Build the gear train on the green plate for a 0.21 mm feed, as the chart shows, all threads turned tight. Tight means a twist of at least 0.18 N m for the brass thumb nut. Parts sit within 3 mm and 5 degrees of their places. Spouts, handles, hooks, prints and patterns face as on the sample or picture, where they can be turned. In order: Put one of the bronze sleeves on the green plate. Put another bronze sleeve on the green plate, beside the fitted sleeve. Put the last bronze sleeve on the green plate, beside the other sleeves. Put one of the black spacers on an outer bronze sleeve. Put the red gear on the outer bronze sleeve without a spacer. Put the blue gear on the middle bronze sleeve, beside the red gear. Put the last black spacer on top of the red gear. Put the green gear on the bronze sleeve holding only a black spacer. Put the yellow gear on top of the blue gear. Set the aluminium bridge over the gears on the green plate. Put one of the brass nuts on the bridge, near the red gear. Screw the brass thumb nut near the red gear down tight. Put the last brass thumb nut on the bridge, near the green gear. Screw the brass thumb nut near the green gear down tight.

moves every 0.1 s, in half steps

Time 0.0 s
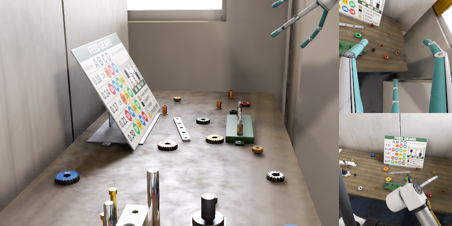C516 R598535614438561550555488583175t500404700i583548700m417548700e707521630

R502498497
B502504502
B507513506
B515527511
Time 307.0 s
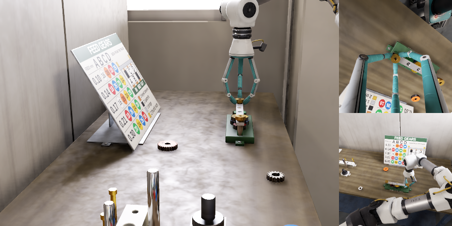C516 R559591591500600499485499401021t500483698i515508699m484509698e634493634

R498496499502534501500
R498496499502534501500
R500496500499532502500
R500496500500524500500
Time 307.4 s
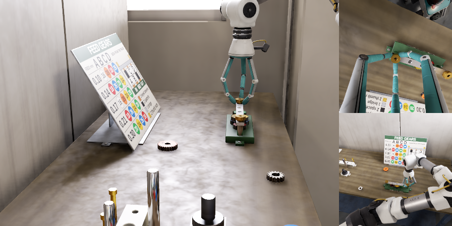C516 R559591591500600500466500406021t500484698i515508699m484509698e633490633

hold
hold
hold
R500496500499510502500
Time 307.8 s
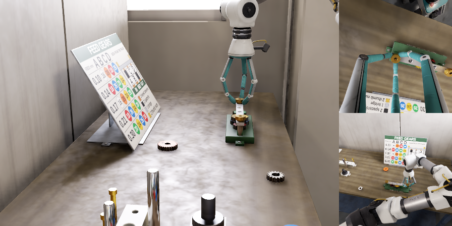C516 R559591591501600500462500407021t500484698i515508699m484510698e633490632

R500496500499520502500
R500496500502528501500e497496498
R498496499502530501500
R498498499502532501500t501530488i457482478m536473479
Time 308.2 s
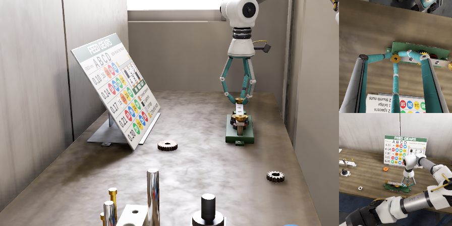C516 R559591591501600500448500414022t500484698i517505699m486511698e633489631

R500496500499530502500
R501496498499522502500t501530488i455485478
hold
R501496498502504501500t501530489i453488478m534471480
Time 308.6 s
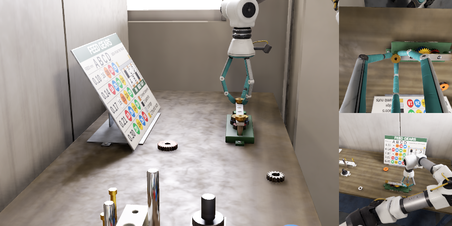C516 R559591591500600499439500421022t500484698i517504699m486511698e633487631

hold
Rt501529489i452489478m534470480
Rt501522492i466486485m528479486
Rt500508498i487497497m510492497
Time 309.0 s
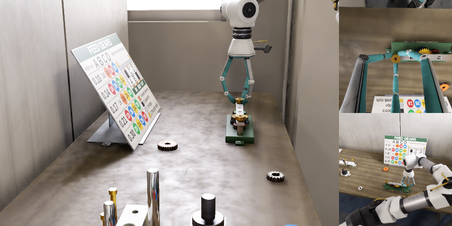C516 R559591591500600500439500421022t500484699i517504699m485510698e633487630

R498498499500496500500t500499500i501500500m500501500
R500498500500486500500t500499500i501501500m499501500
R501498498500470500500t500499500i501501500m499501500
R503498499499438502500t500499500i501501500m498502500
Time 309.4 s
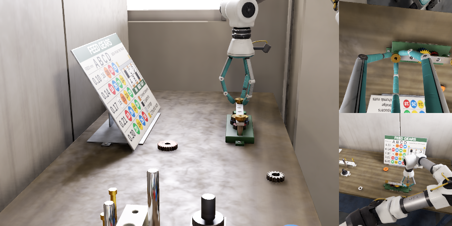C516 R559591591500600500448500415027t500481699i520506700m484512699e633488631

R503498499499406502500t500496500i504503500m496502500e500544526
R501498498502384501500t500494499i503505499m495502500
R501498498502376501500t500496500m497500500
R502498497502374501500i500503500e495550523
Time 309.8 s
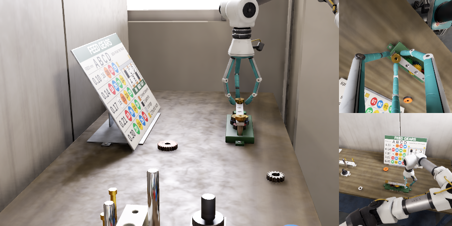C516 R558591591500600500512500401037t500475699i523511699m479513699e633494635

R502496497500374500500
R503496499500374500500i499501500
R503498499500382500500m501501501
R504498498502416501500e495530511
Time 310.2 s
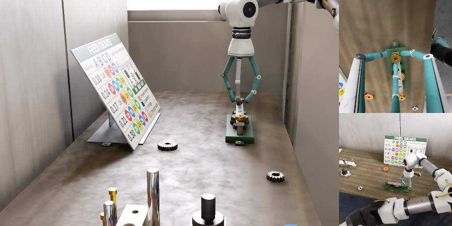C516 R558591591500600499575500434037t500475699i522512699m479512699e633502638

hold
hold
R501498498500498500500
hold
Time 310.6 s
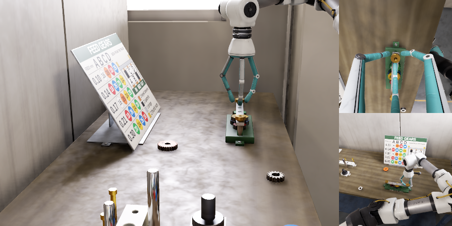C516 R559591591500600500582500442036t500475699i522512699m479512700e633504639

Rm499502500
Rt500502500i498499500m503499500
Rt500504500i496498500m504498500
Rt500504500
Rt500504500i496498500m504497500
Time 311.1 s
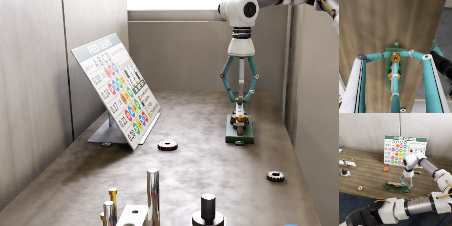C516 R558591591500600500582500442029t500479699i519510699m482510699e633504639

Rt500504500i496498500m504497500
Rt500504500i496498500m504497500
Rt500505499i493496498m508496498
R503500499t500518493i476487490m524486490
Rt500530487i462478480m539478480
Rt500533485i457476477m543475476
